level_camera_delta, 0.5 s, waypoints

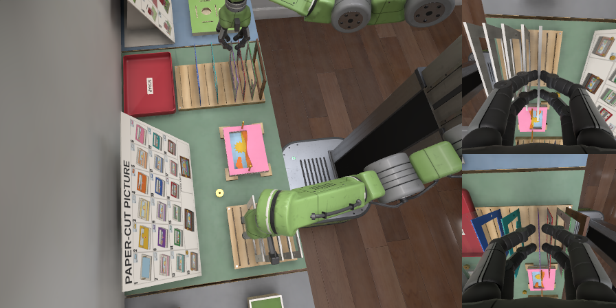R 43 778 677, 0 100 0, 99 0 14, 9, tips 18 -13 147, 18 12 147, -18 12 147, -18 -12 146. L 108 784 85, -2 100 0, -99 -2 -14, 0, tips 18 6 145, 18 -7 146, -18 -7 146, -18 6 146. Base. Camera 941, 4 94 34, 100 -5 0

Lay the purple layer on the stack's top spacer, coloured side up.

R500500501500500500501i500500500m500500500r500500500 L444462668491501564500t500471480i500542467m500541468r500459468 B500500500
